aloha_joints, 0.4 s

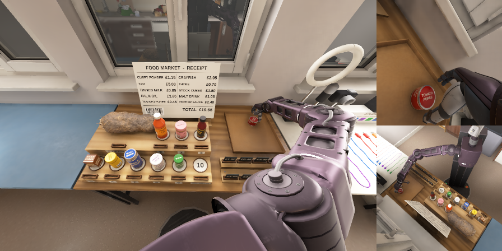R joints 43 80 -73 55 85 -24 4, 399 -661 77, -9 -18 -98, 91 -41 -1, 71, tips 13 -2 104, 20 81 105, 5 81 105, -9 34 55, -18 32 50. Torso joints 722. Base. Head -28 51. Camera 118 -40 638, 56 -29 -77, -47 -88 0
[0.743, 1.392, -1.281, 0.963, 1.488, -0.416, 0.071, 0.88, 0.013, -0.002, 0.104, 0.020, 0.081, 0.105, 0.005, 0.081, 0.105, -0.009, 0.034, 0.055, -0.018, 0.032, 0.050, 0.722, 0.000, 0.000, 0.000, -0.486, 0.882]

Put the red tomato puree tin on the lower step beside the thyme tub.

[0.733, 1.362, -1.276, 0.914, 1.524, -0.400, 0.023, 0.88, 0.013, -0.002, 0.104, 0.020, 0.081, 0.105, 0.005, 0.082, 0.105, -0.009, 0.034, 0.055, -0.018, 0.032, 0.050, 0.722, 0.000, 0.000, 0.000, -0.485, 0.882]
